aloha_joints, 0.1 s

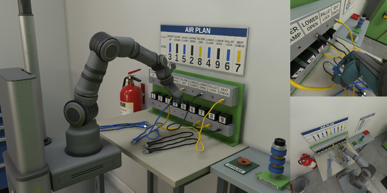R joints -121 -18 -115 107 -41 49 124, 526 -35 1031, 42 41 -81, 6 -90 -42, 2, tips 15 27 92, 15 46 93, 5 38 52. Torso joints 553. Base. Camera -359 -955 1426, 58 77 -28, 80 -60 0
[-2.115, -0.321, -2.015, 1.862, -0.713, 0.858, 2.172, 0.03, 0.015, 0.027, 0.092, 0.015, 0.046, 0.093, 0.005, 0.038, 0.052, 0.553, 0.000, 0.000, 0.000]

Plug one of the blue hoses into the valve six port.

[-2.274, -0.464, -2.133, 1.817, -0.849, 0.784, 2.372, 0.00, 0.019, 0.055, 0.072, 0.023, 0.022, 0.069, 0.005, 0.038, 0.052, 0.553, 0.000, 0.000, 0.000]
